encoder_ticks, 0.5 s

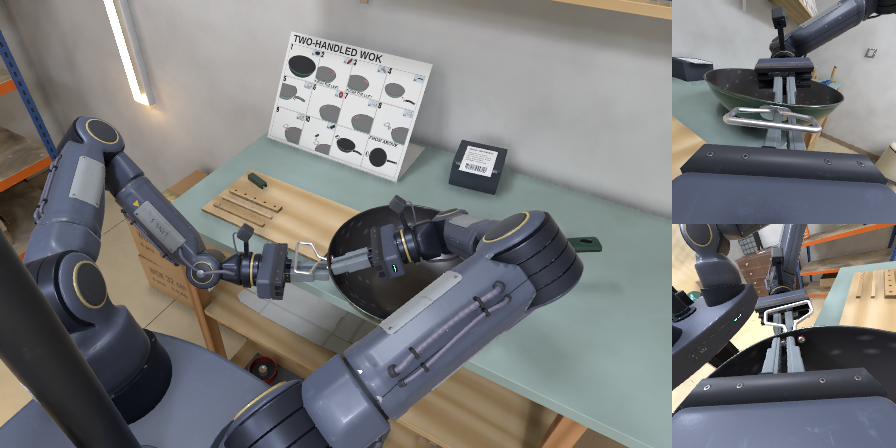R joints 19 61 24 81 18 79 66, 434 -43 84, -52 78 -35, 85 48 -19, 8. L joints 38 72 31 127 111 46 -31, 418 -19 67, 49 -87 -2, -87 -49 8, 7. Torso joints 529. Base. Camera -97 -351 746, 64 38 -67, 51 -86 0
2269,2738,2323,2975,2248,2944,2797,8,2483,2866,2402,3489,3315,2569,1699,7,529,0,0,2048

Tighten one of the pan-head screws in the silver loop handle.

2264,2738,2319,2984,2251,2933,2807,0,2433,2874,2372,3516,3427,2670,1440,5,529,0,0,2048
